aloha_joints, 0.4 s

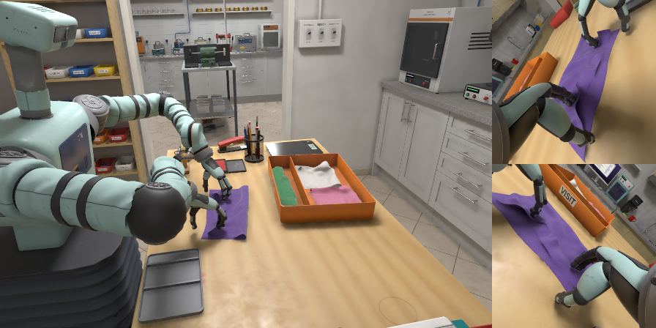R joints 85 46 -87 128 -164 94 -102, 405 -42 931, -7 10 -99, 100 6 -6, 53, tips 13 7 104, 18 73 105, 3 72 105. L joints 68 66 -70 124 75 -65 60, 437 135 929, -5 4 -100, -78 63 7, 63, tips 12 -1 104, 18 -77 105, 4 -77 105. Torso joints 262. Base. Camera 432 -791 1448, 11 90 -41, 99 -13 -3
[1.182, 1.157, -1.227, 2.172, 1.301, -1.134, 1.042, 0.78, 0.012, -0.001, 0.104, 0.018, -0.077, 0.105, 0.004, -0.077, 0.105, 1.487, 0.808, -1.513, 2.232, -2.868, 1.635, -1.777, 0.66, 0.013, 0.007, 0.104, 0.018, 0.073, 0.105, 0.003, 0.072, 0.105, 0.262, 0.000, 0.000, 0.000]

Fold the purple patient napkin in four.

[1.179, 1.151, -1.232, 2.224, 1.278, -1.162, 1.093, 0.78, 0.012, -0.002, 0.104, 0.018, -0.077, 0.105, 0.004, -0.077, 0.105, 1.548, 0.774, -1.572, 2.257, -2.865, 1.648, -1.691, 0.66, 0.013, 0.006, 0.104, 0.018, 0.073, 0.105, 0.003, 0.072, 0.105, 0.262, 0.000, 0.000, 0.000]
